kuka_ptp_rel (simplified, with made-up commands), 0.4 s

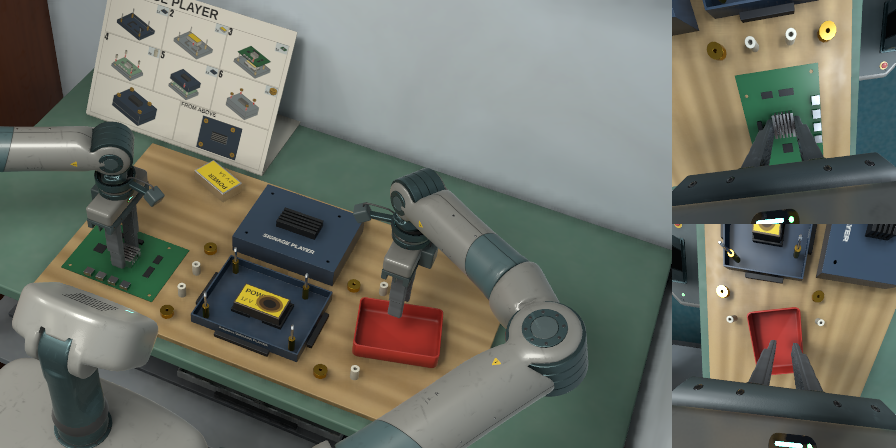R joints 112 39 -108 98 -74 84 -36, 621 -228 895, 0 0 -100, 100 2 0, 29. L joints 98 52 -96 113 -85 89 -29, 554 284 830, 0 0 -100, -100 -2 0, 36. Torso joints 541. Base. Camera -455 -482 2214, 65 23 -72, 40 -91 7

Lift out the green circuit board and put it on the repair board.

L: PTP_REL {A1 -0.05, A2 -0.18, A3 0.00, A4 0.02, A5 -0.02, A6 -0.04, A7 0.20}
L: GRIP(24.8)
